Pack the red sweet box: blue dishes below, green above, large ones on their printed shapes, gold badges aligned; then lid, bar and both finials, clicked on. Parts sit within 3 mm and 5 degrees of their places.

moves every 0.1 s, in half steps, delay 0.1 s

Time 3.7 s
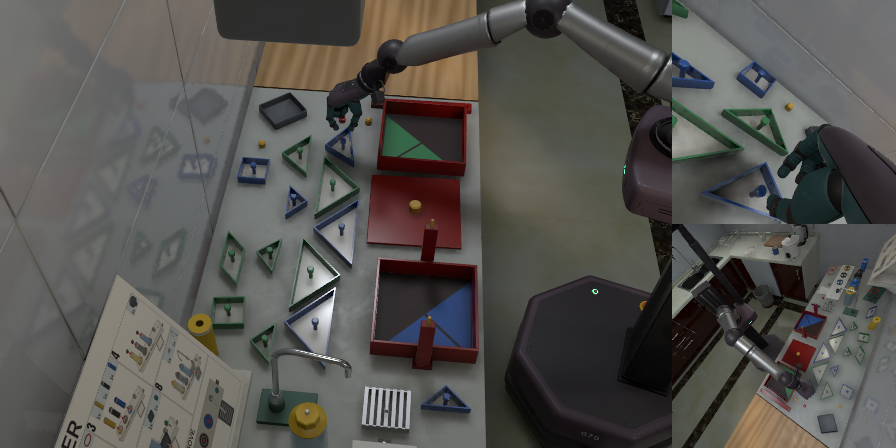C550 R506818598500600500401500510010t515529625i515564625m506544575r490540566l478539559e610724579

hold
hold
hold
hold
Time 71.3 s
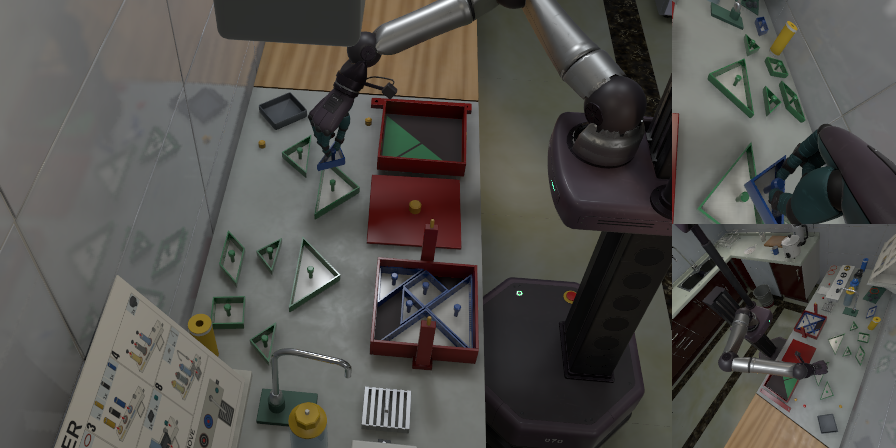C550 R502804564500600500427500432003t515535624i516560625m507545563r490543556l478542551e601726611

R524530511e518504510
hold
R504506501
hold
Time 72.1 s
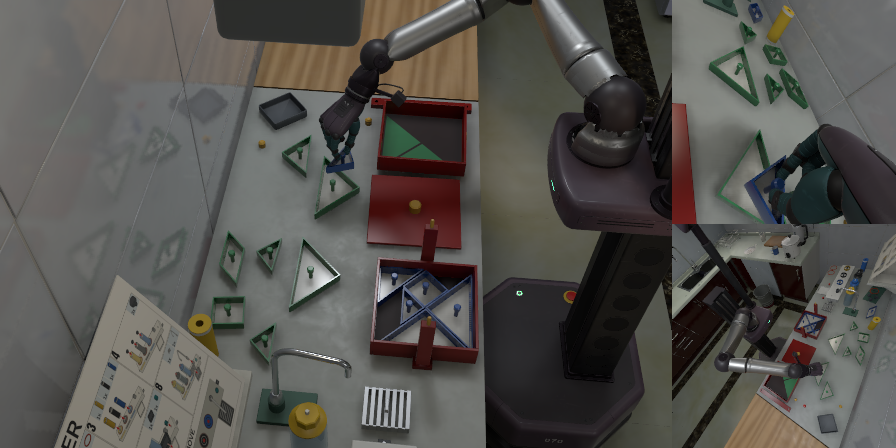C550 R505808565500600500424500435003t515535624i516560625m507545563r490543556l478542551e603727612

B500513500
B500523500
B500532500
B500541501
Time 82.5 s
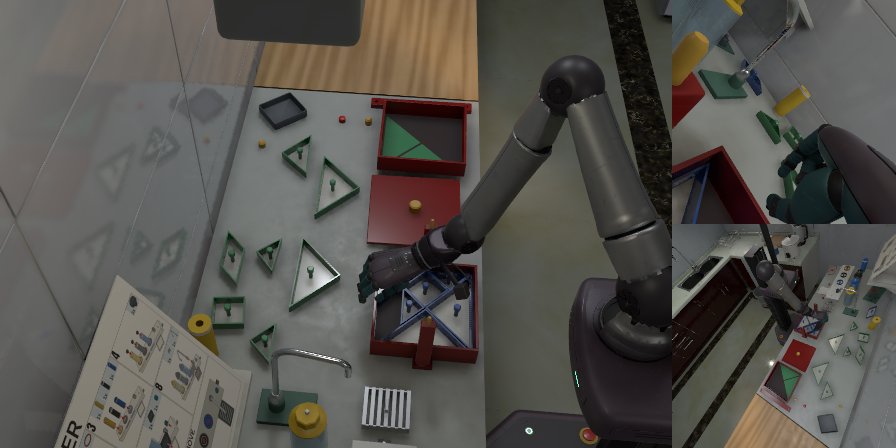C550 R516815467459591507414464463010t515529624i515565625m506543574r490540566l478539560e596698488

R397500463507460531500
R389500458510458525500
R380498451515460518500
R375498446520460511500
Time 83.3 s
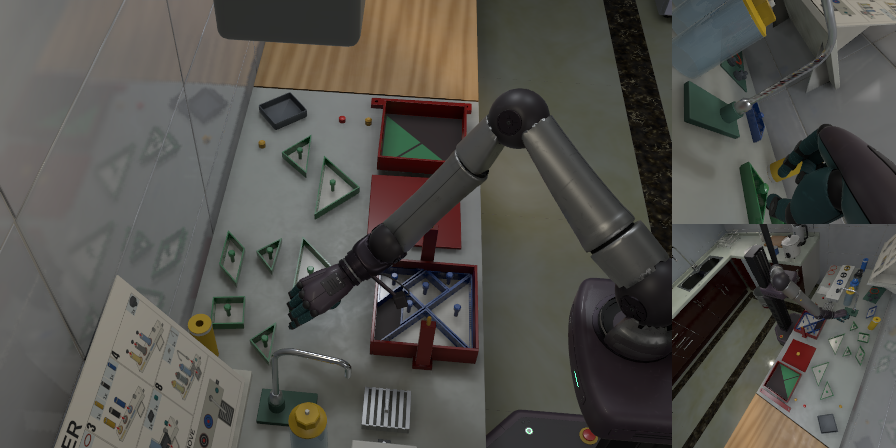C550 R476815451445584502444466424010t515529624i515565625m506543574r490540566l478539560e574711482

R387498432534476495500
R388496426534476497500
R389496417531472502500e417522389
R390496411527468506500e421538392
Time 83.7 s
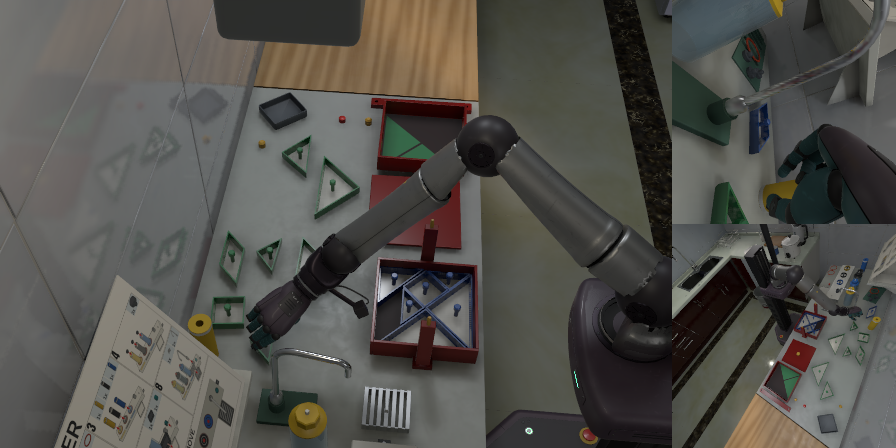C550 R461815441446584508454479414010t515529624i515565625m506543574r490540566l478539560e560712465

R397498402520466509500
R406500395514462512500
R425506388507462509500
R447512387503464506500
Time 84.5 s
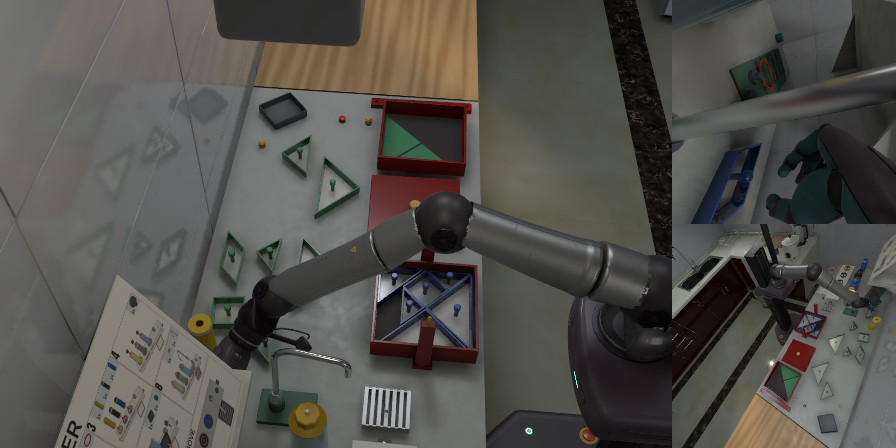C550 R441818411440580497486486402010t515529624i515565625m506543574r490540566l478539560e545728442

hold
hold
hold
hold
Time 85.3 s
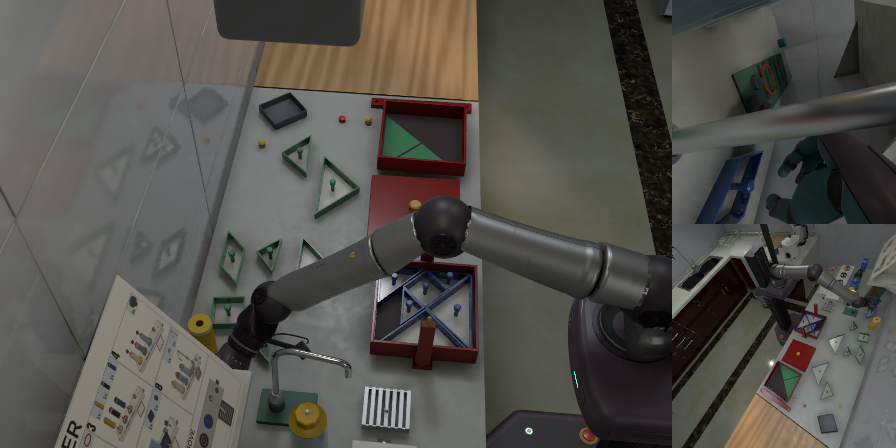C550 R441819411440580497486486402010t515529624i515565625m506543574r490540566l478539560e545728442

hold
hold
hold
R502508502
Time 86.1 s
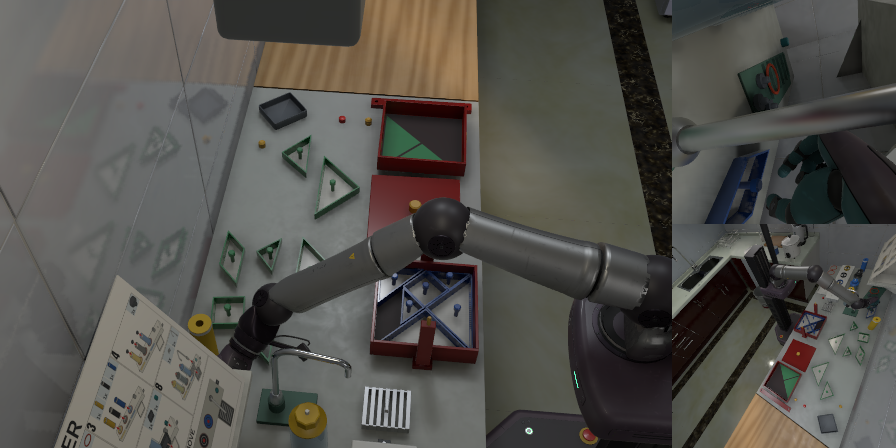C550 R442824412440580497486486402010t515529624i515565625m506543574r490540566l478539560e545731443

R502534500t500505500i500496500
R502522500
R502512500i500495500
Rt499505500i500495500
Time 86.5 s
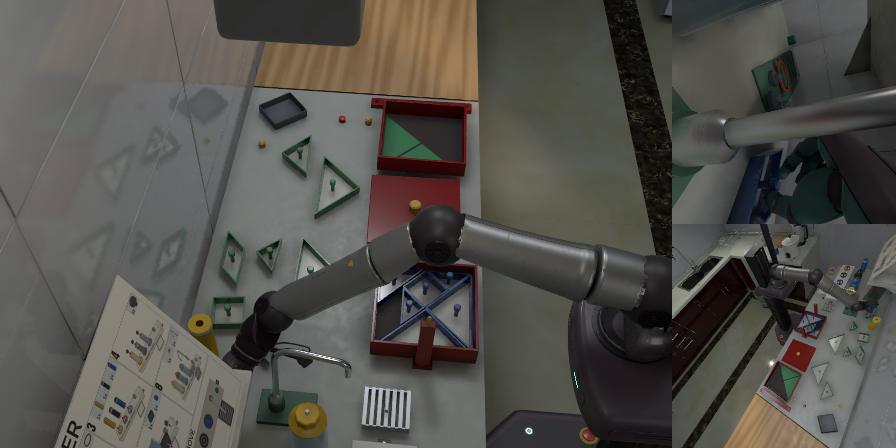C550 R441828411440580497486486402004t515533625i515561626m506543574r490540566l478539560e544735443

Rt499500500i500497500
Rt501504499i501496499
Rt501508497i501492497m500500497r500500497l501501498
Rt502509497
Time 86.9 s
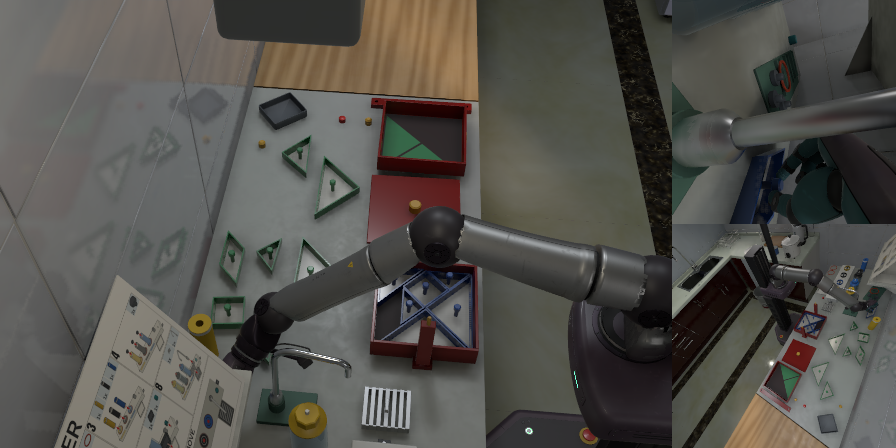C550 R441828411440580497486486402002t515534624i516560625m506544573r490540564l479539559e544736443

Rt501510497i501491497m500500497r500500497l501501497
Rm500500497r500500497l501500497
Rm500500497r500500497
R502496502t502509498m500500497r500500497l500500498
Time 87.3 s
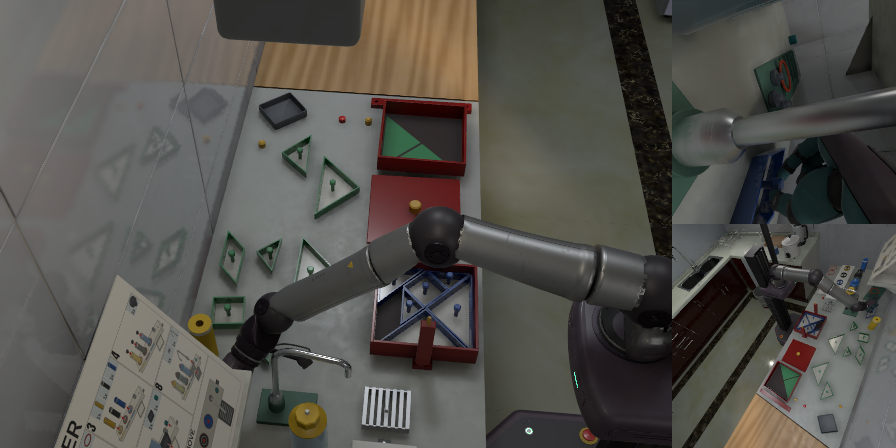C550 R441828411440580497486486402002t515535624i516560625m507544569r490540561l479539556e544736443

R501482506m500500497r500500497l500500498
R500466512498498500500
R497440523m500500497r500501497l500501498
R499422536
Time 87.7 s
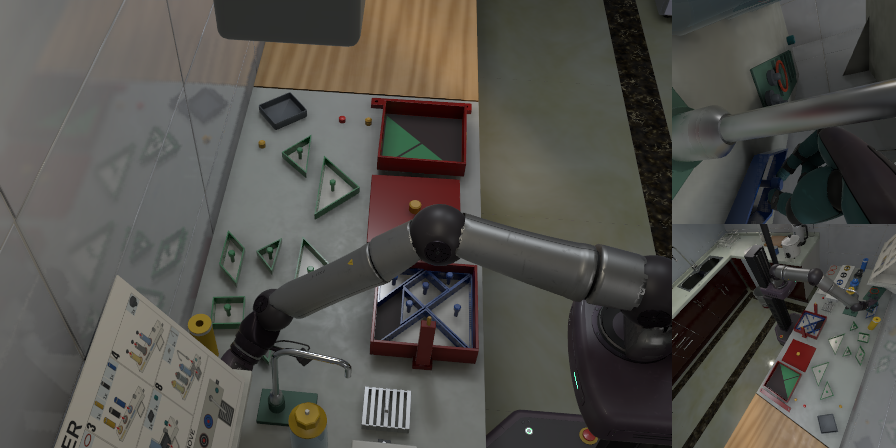C550 R441824413440580496487485402002t516535625i516560625m507544566r490540558l479540553e544733443

R511412559500498500500m500500497l500501498
R528418583
R551438602t500509497m500501498r499501499l500501499e537434561
R571460609
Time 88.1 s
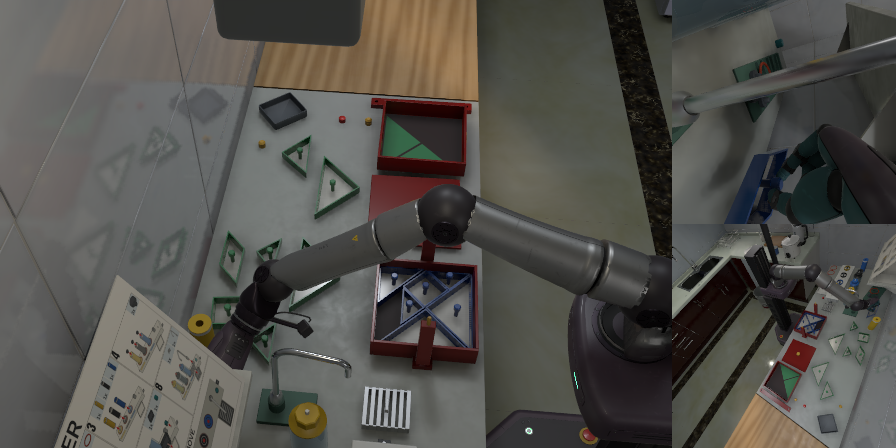C550 R444812423440580496488485402002t516535625i516560625m507544563r490541557l478541551e548723448

R590478606
R605486594r500502499
R619490578
R627492566500502500500e568434567
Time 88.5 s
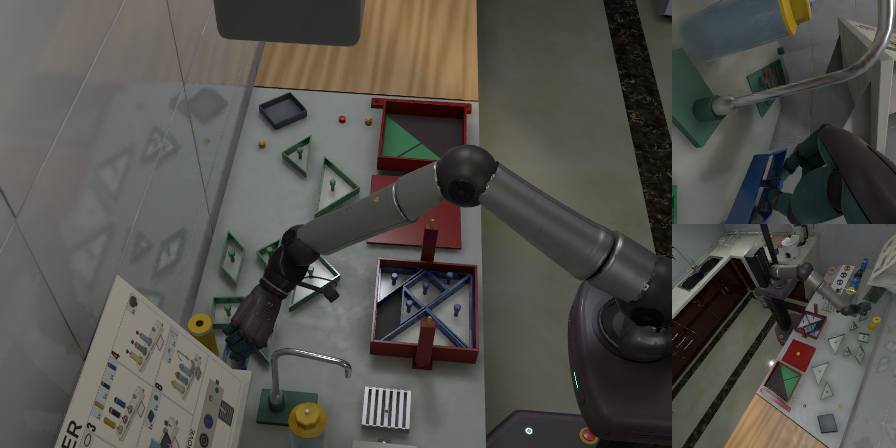C550 R461809440440580496488485402003t516535624i516560625m507545563r490543556l478542551e557713460

R631492555
R635492551
R637492549
R635492551500502500500
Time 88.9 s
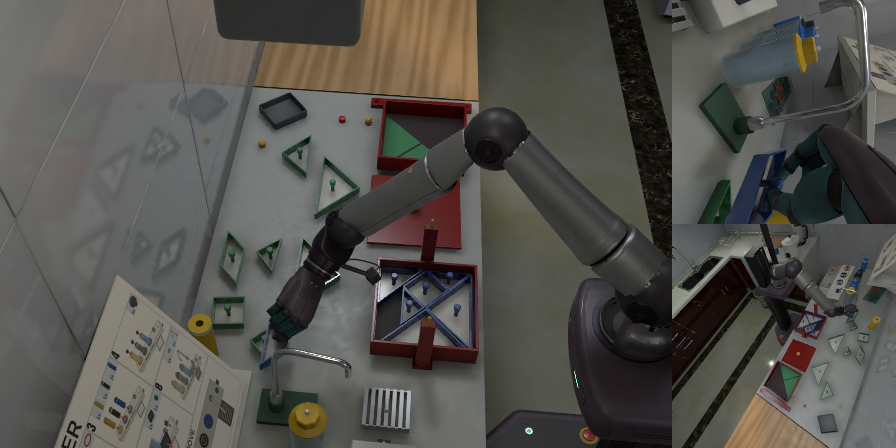C550 R482808448439579496487485402003t516535624i516560625m507545563r490543556l478542551e568703469

R635494553e575454544
R634494557e575460542
R632494557e574464536
R632494557500500498500e571466530
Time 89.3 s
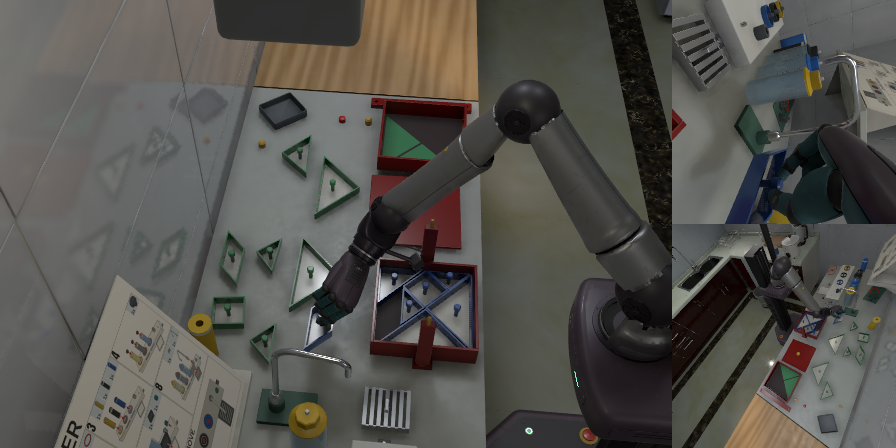C550 R500807456439579497486485402003t516535624i516560625m507545563r490543556l478542551e580695475

R631498555498502498500
R631504553
R620518549
R603528541
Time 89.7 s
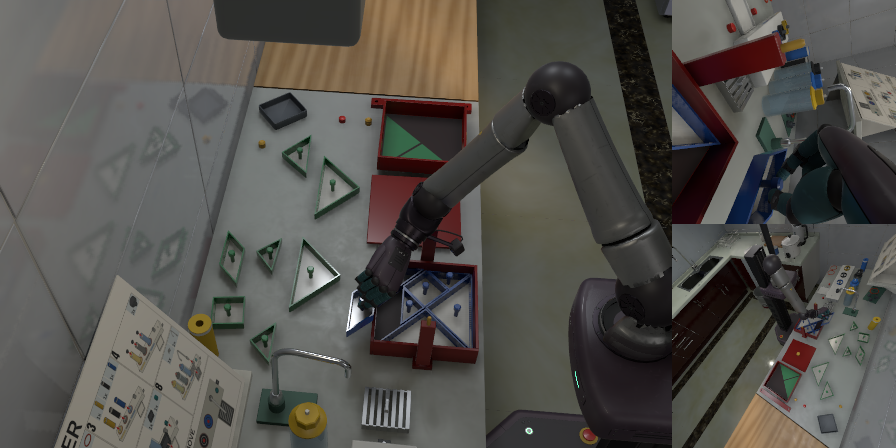C550 R522809465439579497485485402003t516535624i516560625m507545563r490543556l478542551e591691480

R578536533
R554534522
R532524511
hold
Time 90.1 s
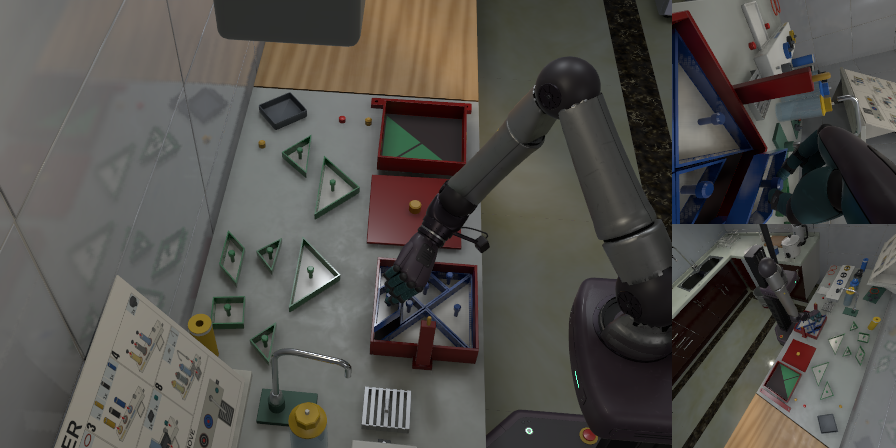C550 R530814469440580497485484402003t516535624i516560625m507545563r490543556l478542551e594694484

hold
R504500499
hold
hold
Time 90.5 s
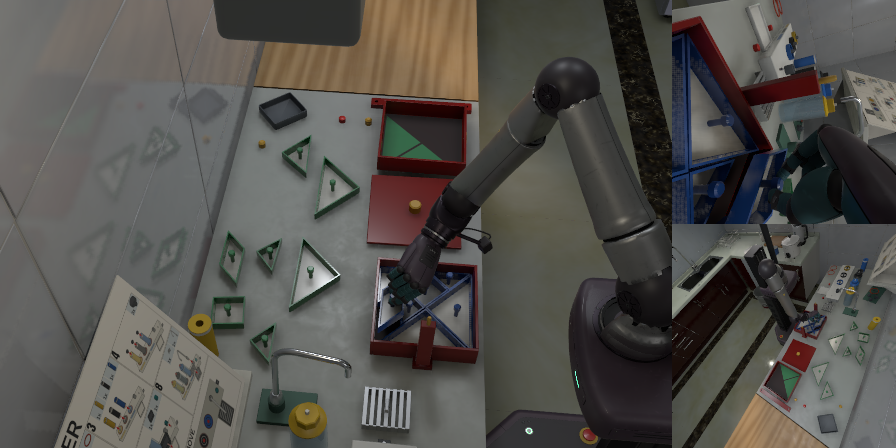C550 R531814469440580497485484402003t516535624i516560625m507545563r490543556l478542551e594694484

hold
hold
R502498498
hold
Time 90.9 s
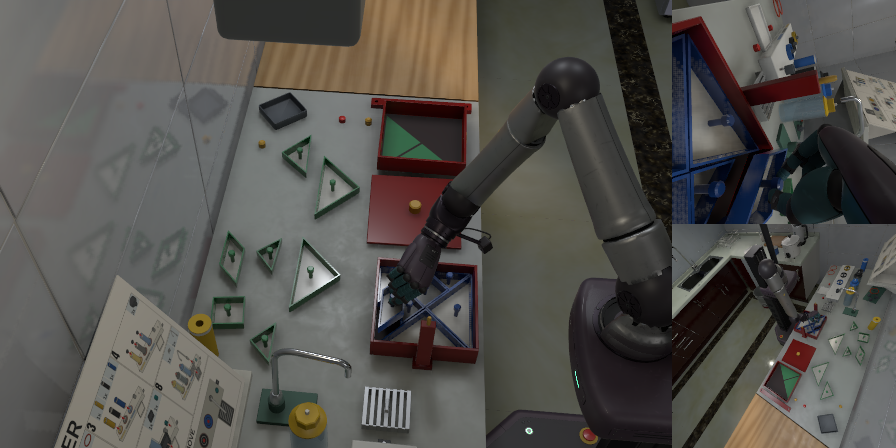C550 R531814469440580497485484402003t516535624i516560625m507545563r490543556l478542551e594694484

hold
R499502496500498500500
R495508497500494500500
R495514497
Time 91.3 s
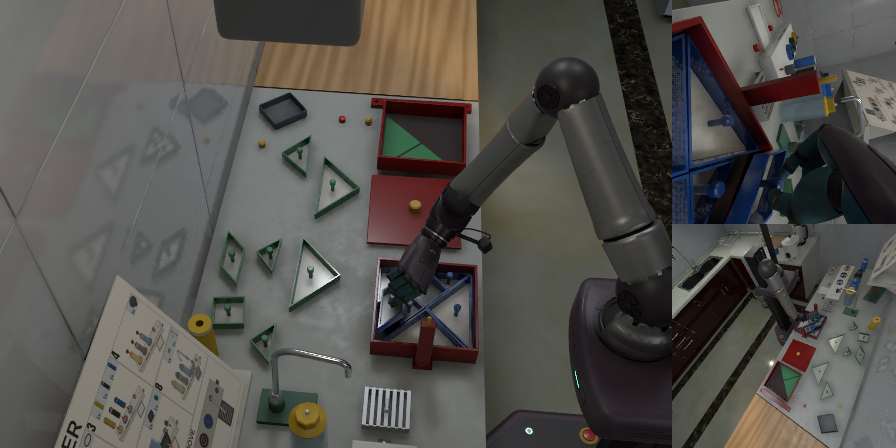C550 R530815469440580496486484402003t516535624i516560625m507545563r490543556l478542551e593695484

R496518499
R496520499
R495518497
R493518497
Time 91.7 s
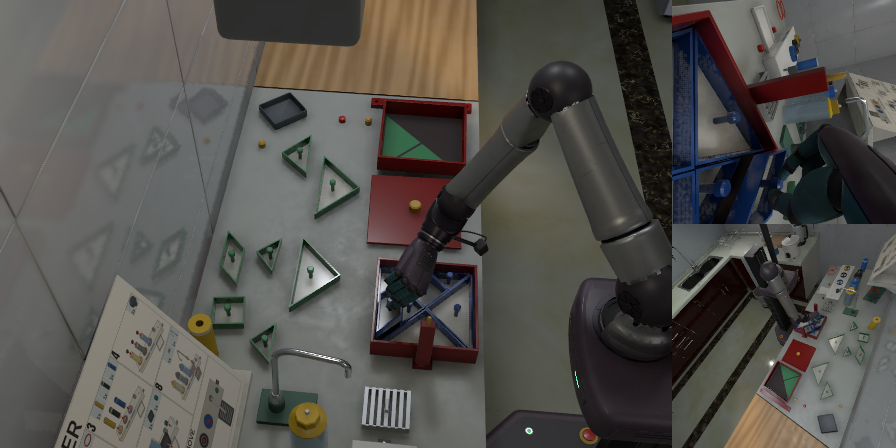C550 R529818469440580495487484402003t516535624i516560625m507545563r490543556l478542551e591697485

R493518497
R495520497
R500520498
R504522497e500520514
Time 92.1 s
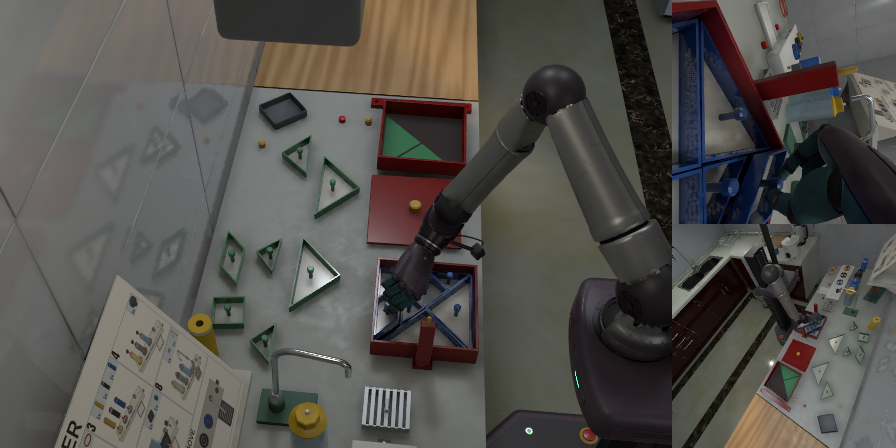C550 R528821468440580495487484402003t516535624i516560625m507545563r490543556l478542551e590700487

R504520497
R504522497
R502520498
R502518500
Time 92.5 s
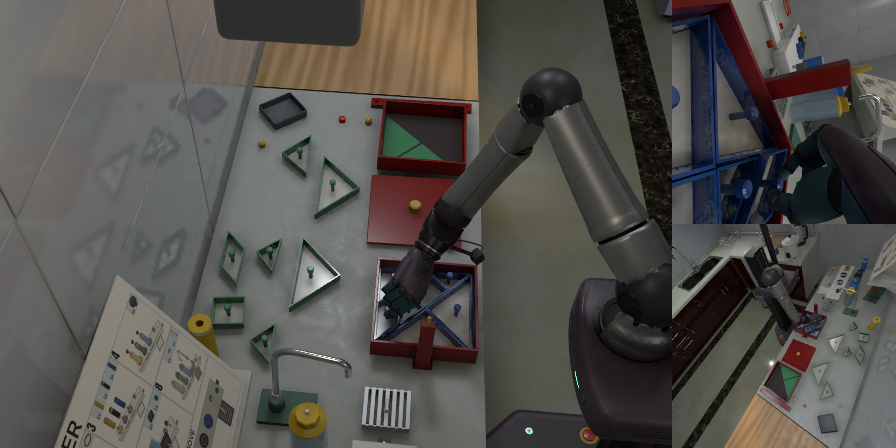C550 R528825468440580495487484402003t516535624i516560625m507545563r490543556l478542551e590703489

R502516500
hold
hold
hold
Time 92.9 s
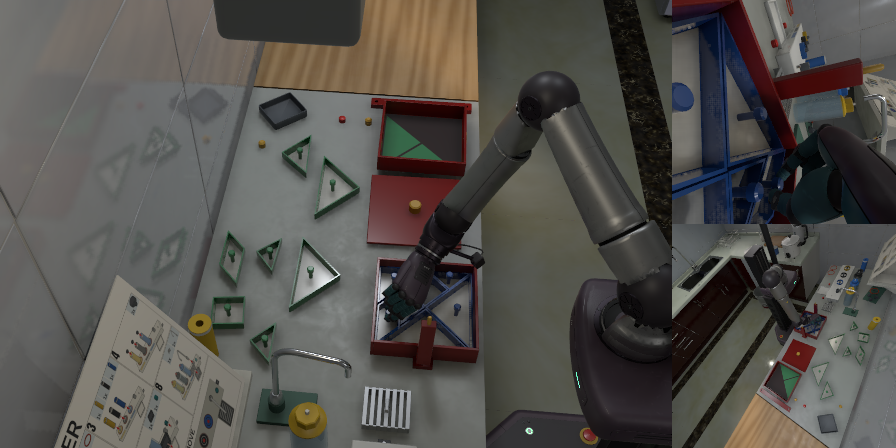C550 R529826468440580495487484402002t515535624i516560625m507545563r490543556l478542551e589705490

hold
Rt501506498i501493498
Rt500502499i500498499
Rt500499500i500501500
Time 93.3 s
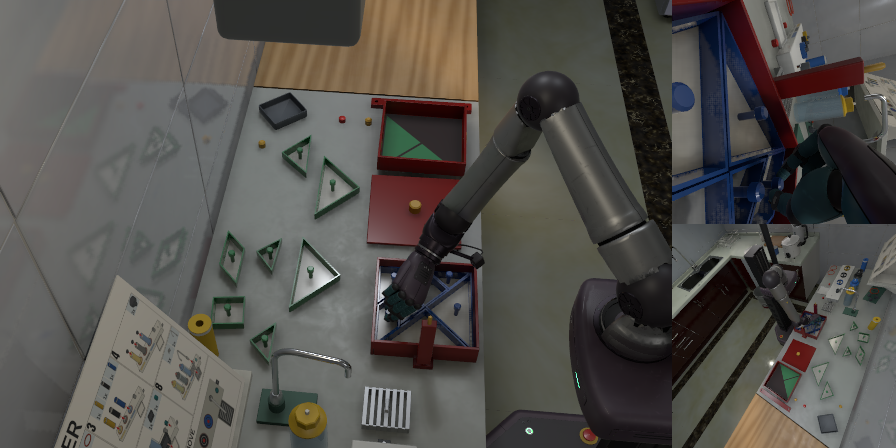C550 R529826468440580495487484402004t515534624i515561625m507545563r490543556l478542551e589705490

R498496502t500497500i500503500
R498486502t500497500i500503500
R500474502
R500462500t500498500m500500502r500499502l500499501
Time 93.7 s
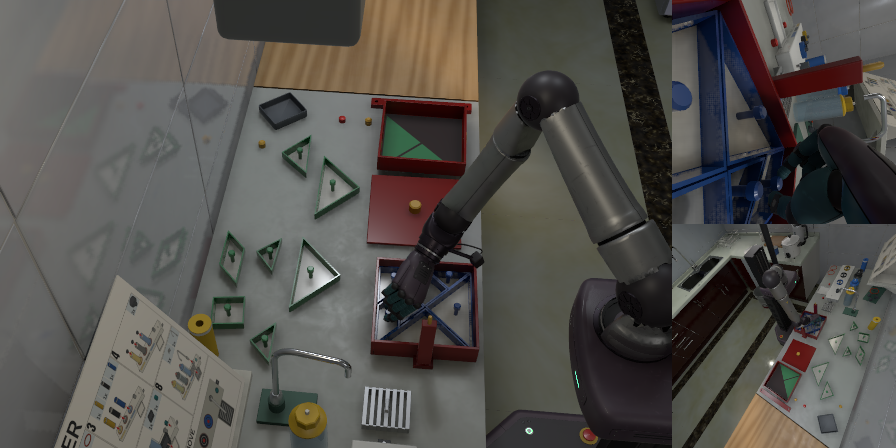C550 R528824468440580495487484402008t515531624i515564625m507545563r490543556l478542551e589704489

R502460500502500500500m500497504r500496503l500499504
R502468500m500500505r500499505l500499503
Rm500498506r500499504l501499505
Rm499500507r500500506
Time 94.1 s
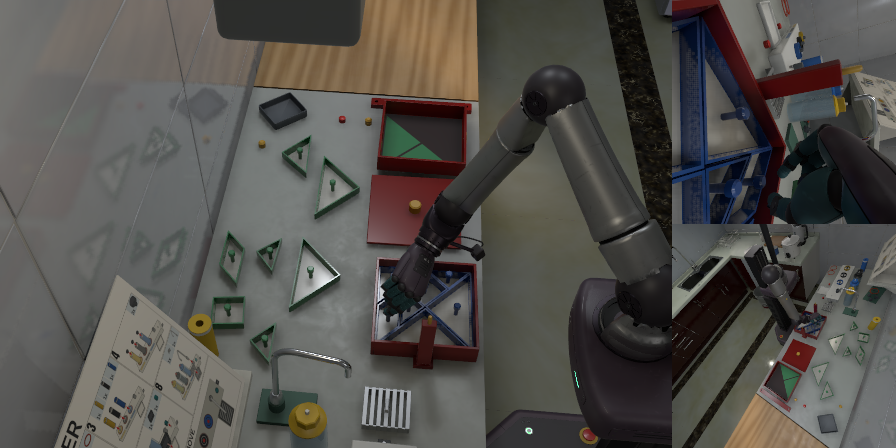C550 R528820468440580496487485402008t515531624i515564625m507543569r490541561l478540556e590699486

Rr500499505l500500503
Rm500501504r500500504l500500502
Rm500501502r500500502
Rt500499500
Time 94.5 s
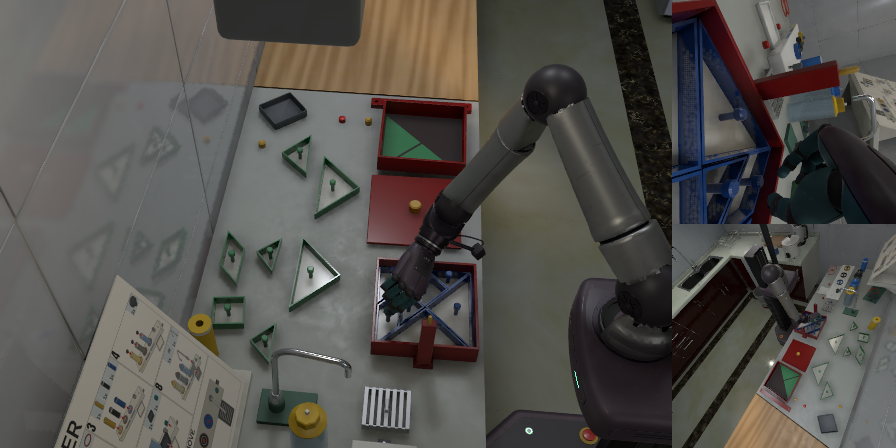C550 R528820468440580496487485402008t515530624i516564625m506543574r490540565l478540558e590699486

Rt500495501i499506501m500500504r500500501
Rt500483503i500520503m499502520r500498512l501498505
Rt500469501i501528501m498522542r498512541l501500526
Rt501464498i504532497m496555545r497546554l498522546
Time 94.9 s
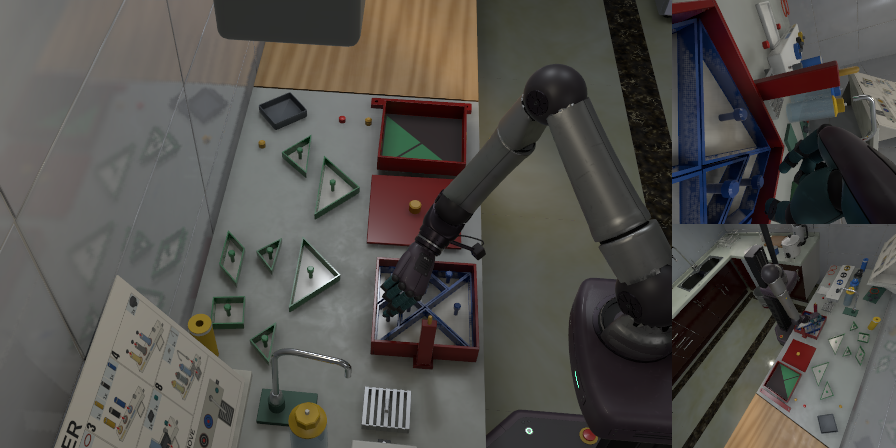C550 R528820468440580496487485402034t514515627i515583628m505546596r490538581l479537567e590699486

Rt501473496i504523496m498553530r497564541l491557541
Ri505514497m500540510r499555515l492560519
Ri503505499m501518500r501523500l495543497
Rm501509499r500510498l501515494
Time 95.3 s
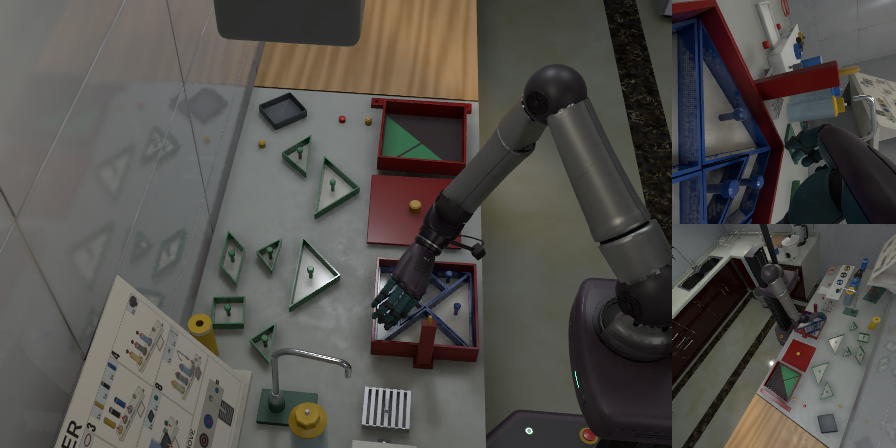C550 R528820468440580496487485402096t515488623i521606624m504604626r488602622l471600605e590699486

Rl501507496
Rr500504500
Rl500502499
hold
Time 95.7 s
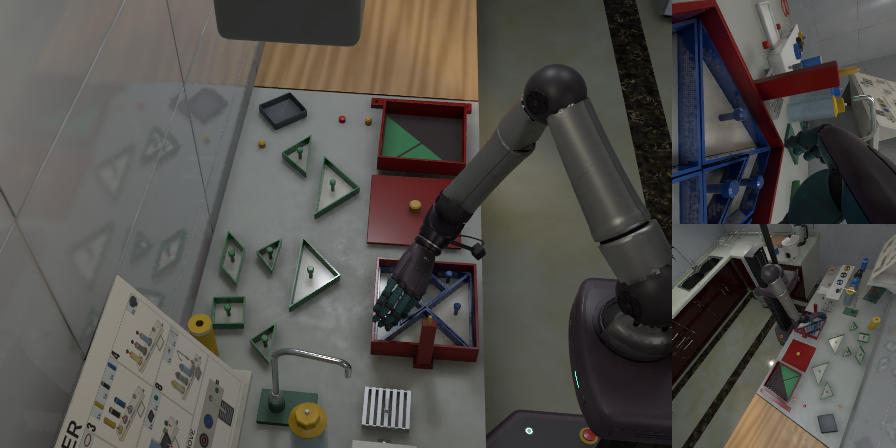C550 R528820468440580496487485402096t515488623i521606624m504606625r487607622l472604602e590699486

hold
Rl500501500
hold
hold
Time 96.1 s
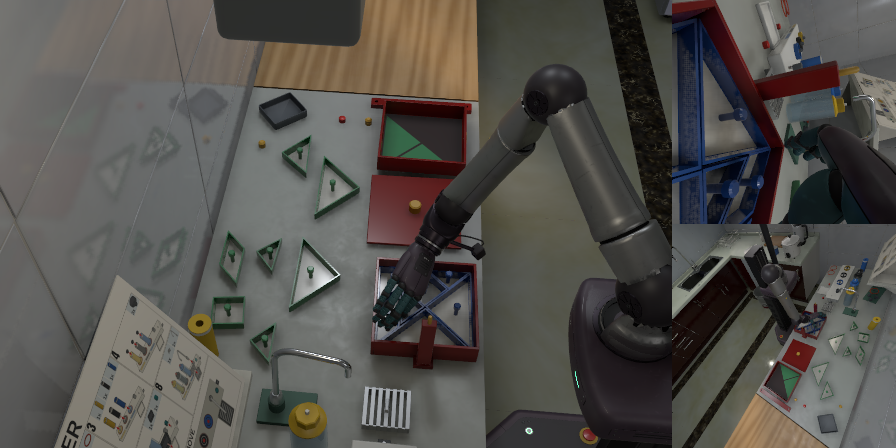C550 R528820468440580496487485402096t515488623i521606624m504606625r488607622l472604602e590699486

R503482506500506498500t500508502i500496501m500495500r500495500l500497502
R502466514499512496500t500518502i500488501m500488500r500488500l500490505
R500456530501522490500i500487501m500488500
R497456547504530485500t499512500i500488500m500488500r500489500l500490504
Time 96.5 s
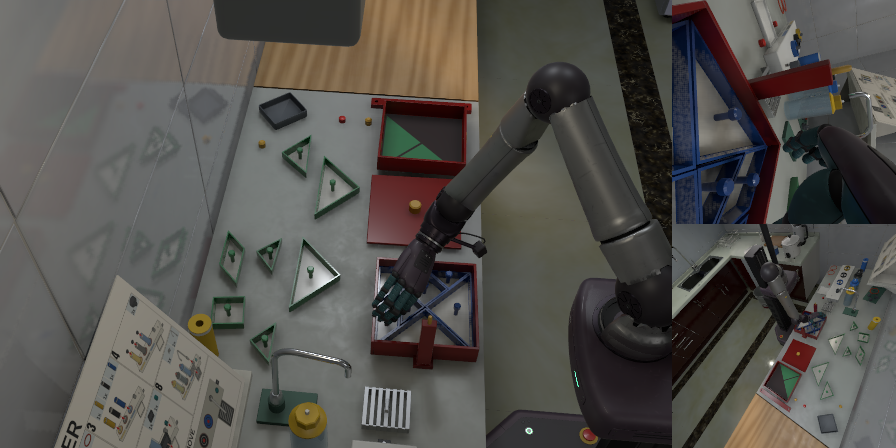C550 R529816471442582500480486403075t516504625i521593625m504595625r488595622l472595607e592696484

R493466560505536481500t499510500i500489500m500488500r500489500l500489502e514458472
R492476568505542479500t500511500i500488500m500488500r500489500l500490501
R490486572505544479500t500512500i500488500m500488500r500489500l500486500
R491490576505544477500t500510500i500488500m500488500r500488500l500487500
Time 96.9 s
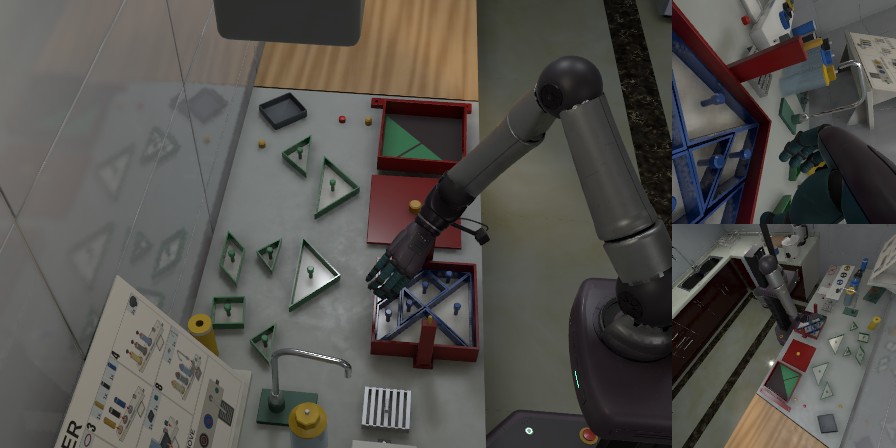C550 R527812482454587514458492410048t515517625i521579626m504580625r488582622l472579609e593690480

R491494576503544477500t500509500i500488500m500488500r500488500l500488500
R491496576503544477500t500502500i500496500m500495500r500492500l500498500
R491498576501546478500t501504499i500497500r500493500l500497500
R489500576499546478500t500503500i500496500m500496500r500495500
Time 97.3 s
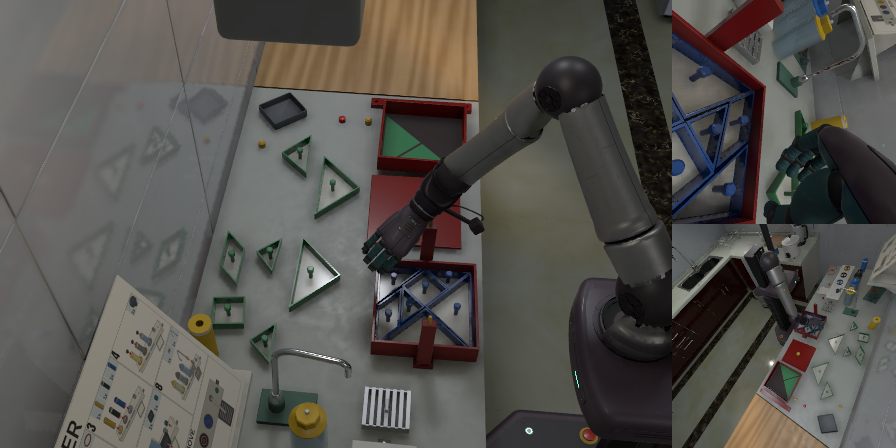C550 R527812495470592523437499422034t515523624i521571626m504573625r488570622l472572609e591688476

R491500574497544478500t500504500
R490502570497542478500t500502500i500498500m500499500
R492500558497534482500t500508498i500495499m500498499
R495500545498526486500t500501500i500500499m500499500
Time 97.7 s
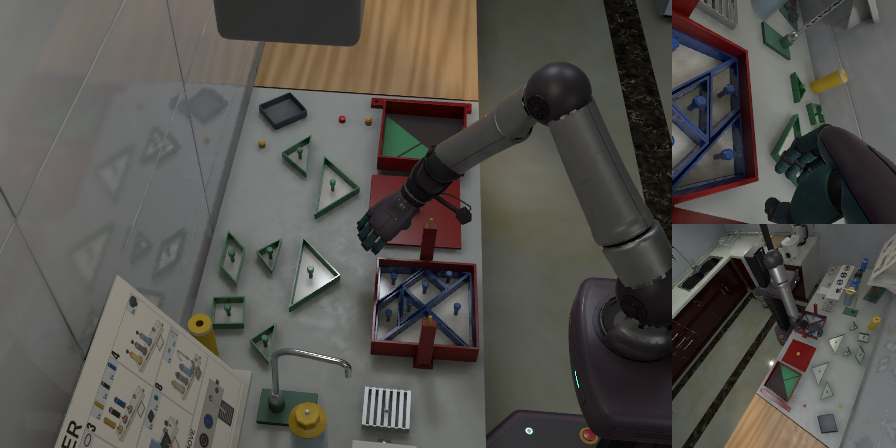C550 R526813506485595526422505437024t515528624i521566625m504569625r488568622l472570609e586689474

R498498529499516492500i500501500
Ri500502501
hold
hold
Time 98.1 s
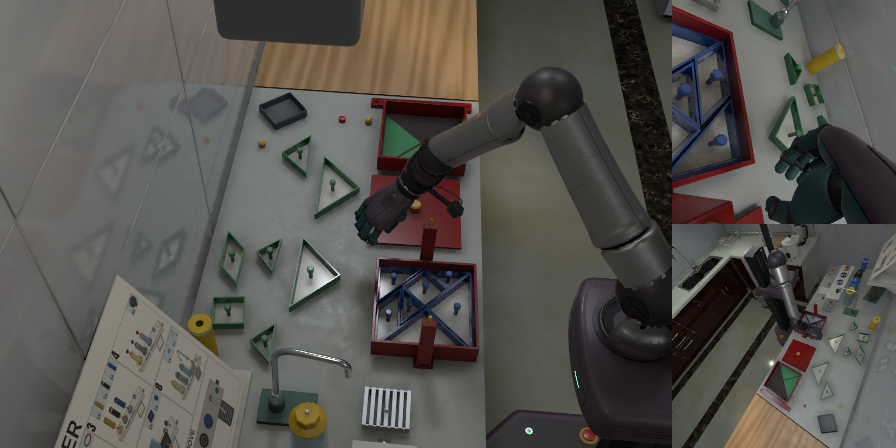C550 R525813508489596526419507441026t515527625i521567626m504568625r488568622l472570609e584690473

hold
B500499500
B500493500
B500481499
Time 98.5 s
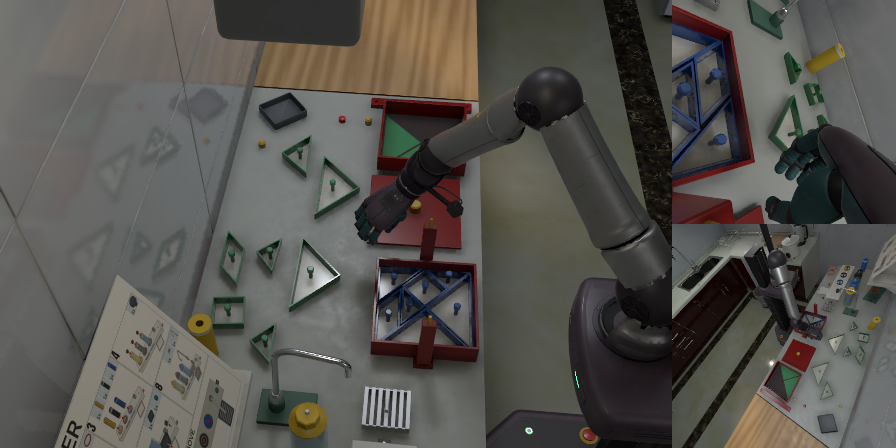C550 R525813509489596526419507441026t515527625i521567626m504568625r488568622l472570609e584690473

B500467499
B500454499
B500445498
B500438498
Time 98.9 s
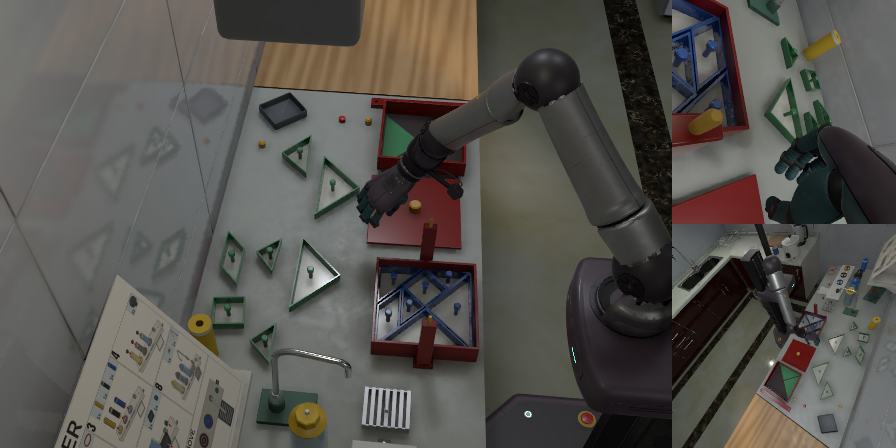C550 R527813527489596527419507442026t515527625i521567626m504568625r488568622l472570609e586690491

B500435498
B500435498
B500439498
B500445498
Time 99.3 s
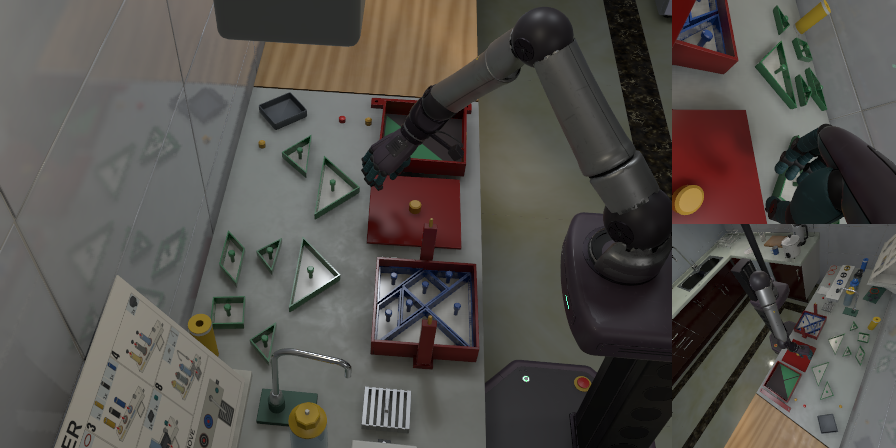C550 R531813557489596526419507442026t515527625i521567626m504568625r488568622l472570609e589690518

B500455499
B500466499
B500479499
hold
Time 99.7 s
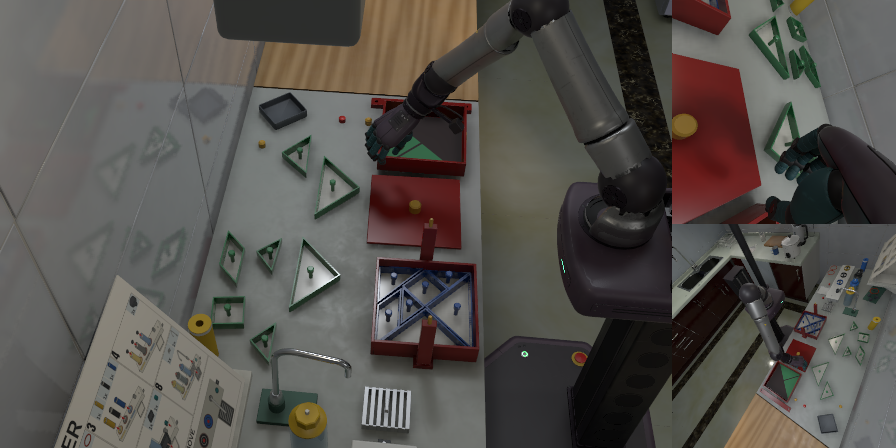C550 R533813571489596526419507442026t515526625i521567626m504568625r488568622l472570609e591690533

hold
hold
hold
hold
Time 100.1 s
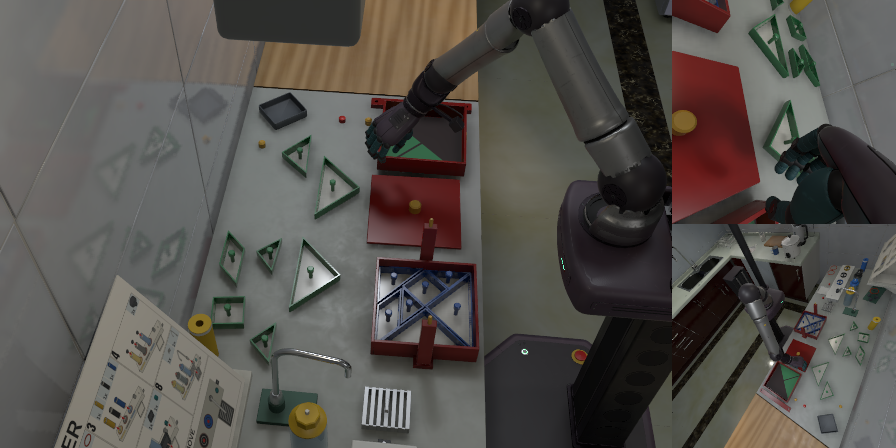C550 R533813570489596526419507442026t515526625i521567626m504568625r488568622l472570609e591690533

hold
hold
hold
R499494510500506498500
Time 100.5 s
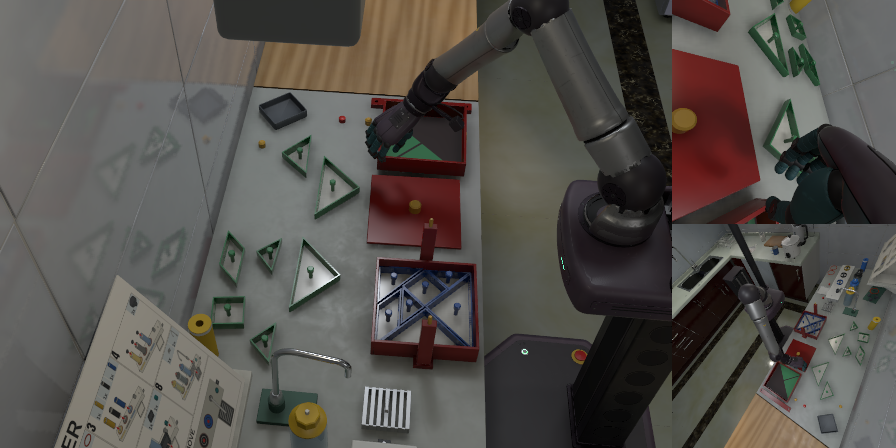C550 R533813570490596526419507442026t515526625i521567626m504568625r488568622l472570609e591690533

R497490523497514494500
R494486543496524488500
R494484557494532485500
R492482570491538481500
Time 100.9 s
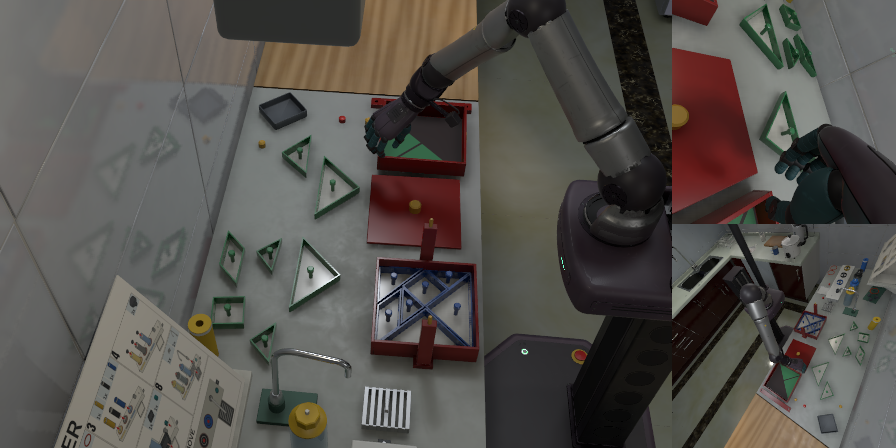C550 R532811575497597525414510451026t515526625i521567626m504568625r488568622l472570609e588691532

R491482576489542481500
R490482580489544481500
R490486582487544482500
R490492582487544482500
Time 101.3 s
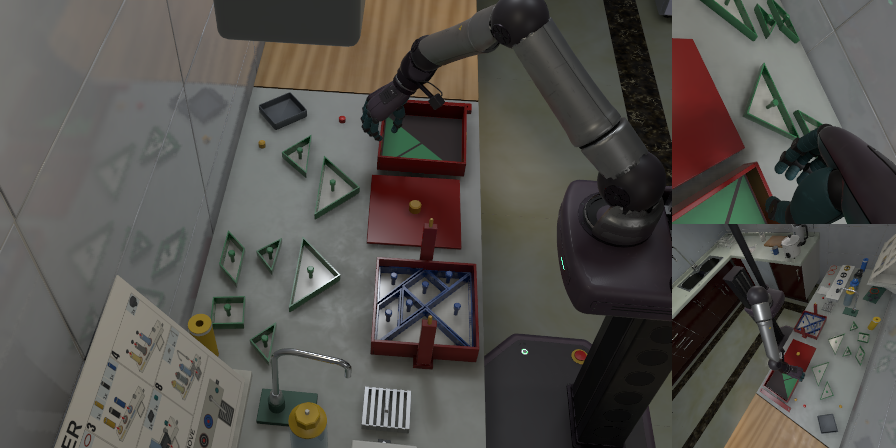C550 R531809589513598517405517473026t515526625i521567626m504568625r488568622l472570609e581696530

R492500582485544482500e463566522
R492512580485542482500e470576533
R493522574486540486500e475582538
R496534557490530489500e481574535
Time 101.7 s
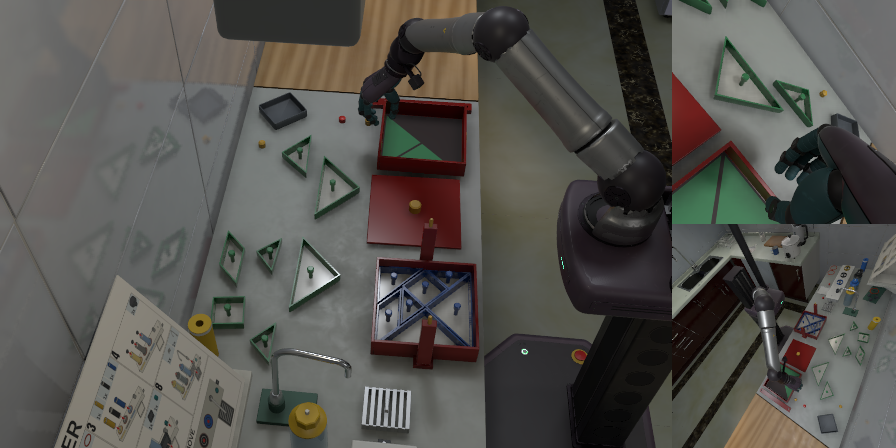C550 R530810600524597506403524491026t515526625i521567626m504568625r488568622l472570609e576707535

R499540536493520493500
R500532516
R501518508
hold
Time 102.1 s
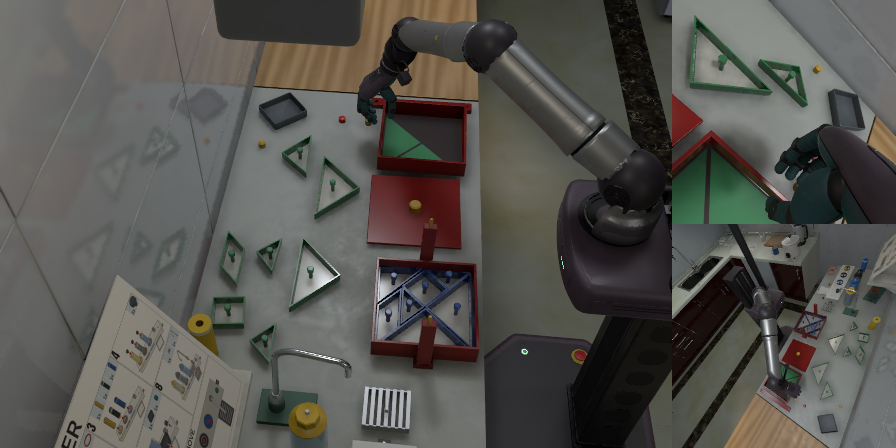C550 R530816604527596500404527498026t515526625i521567626m504568625r488568622l472570609e574715538

hold
hold
R502514498500502500500
R502530498
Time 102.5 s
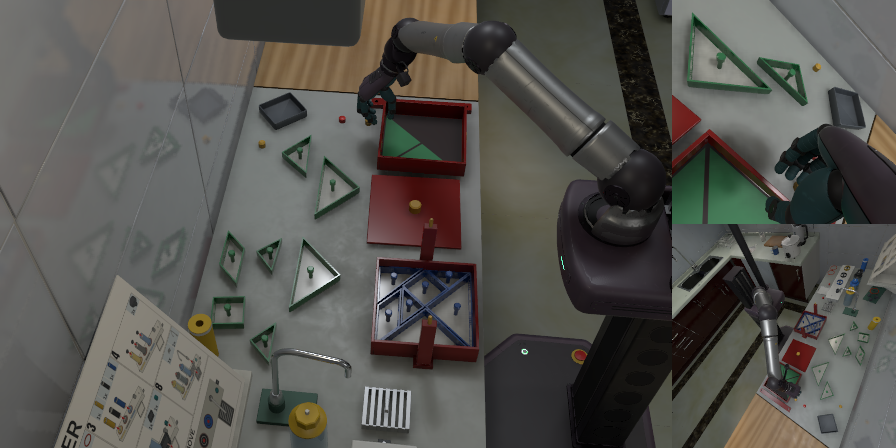C550 R530817604527596500404527499026t515526625i521567626m504568625r488568622l472570609e574715538

R502552498502502500500
R502564498
R502562498
R502552498t500506500i500493500m500495500r500494500l500495500
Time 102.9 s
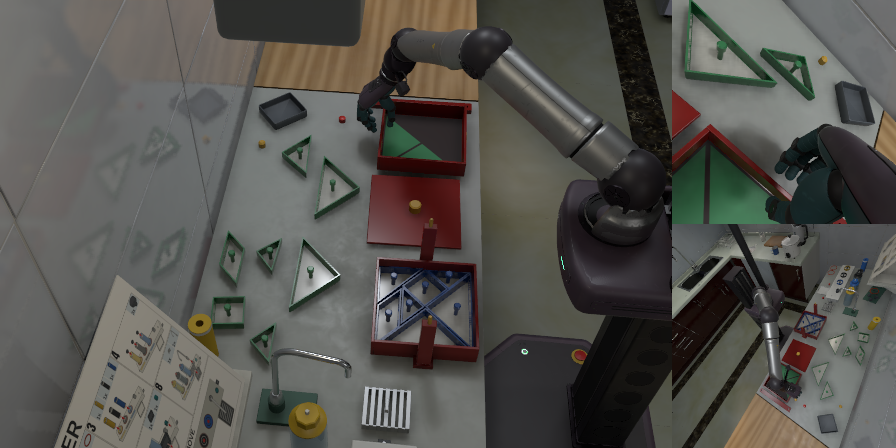C550 R530825604527596500404527499026t515526625i521567626m504568625r488568622l472570609e573721540

R502534498
Ri500493500m500495500r500494500l500495500
Rt500505500i500493499m500495500r500494500l501495500
Rt500505500i500493500m500495500r500494500l501495500
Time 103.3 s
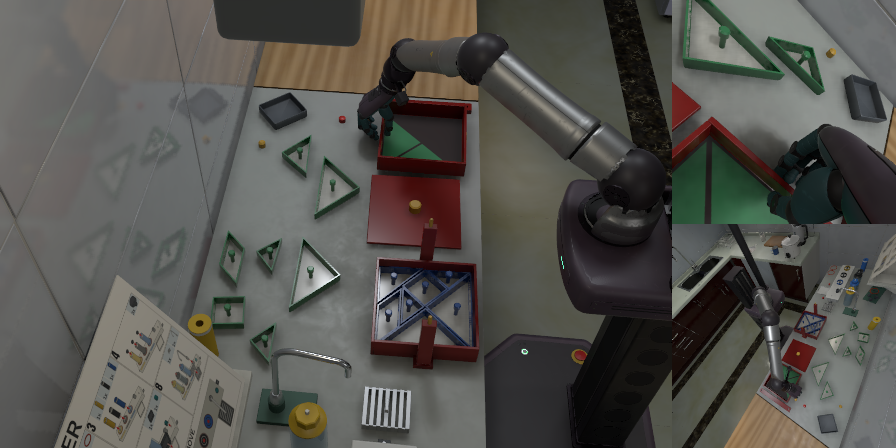C550 R530829604527596501404527500011t515534625i521558626m504561625r488560622l472563609e572723541

Rt500505500i500494500m500495500r500494500l500495500
Rt500505500i500499500m500495500r500494500l500496500
Rt500500499i500500499m500495500r500494500l500496500
R502500500t500500499m500495500l500495500
